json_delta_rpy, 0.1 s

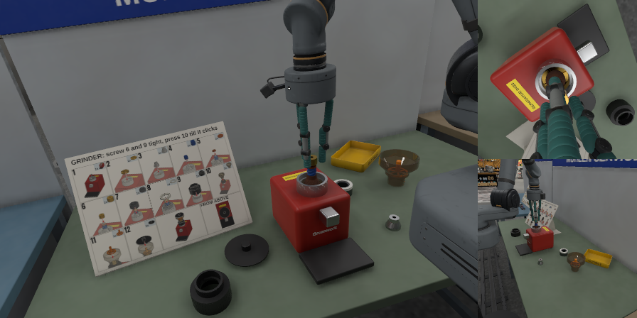R 422 186 226, 0 0 -100, -98 -19 0, 32. Base. Camera -139 465 542, 88 -18 -44, -25 -96 -12

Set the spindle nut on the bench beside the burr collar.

{"arm": {"position": {"x": 0.5, "y": 0.1, "z": 0.2}, "rotation": {"roll": 0.0, "pitch": -0.2, "yaw": -5.7}, "grip": 0.11}}
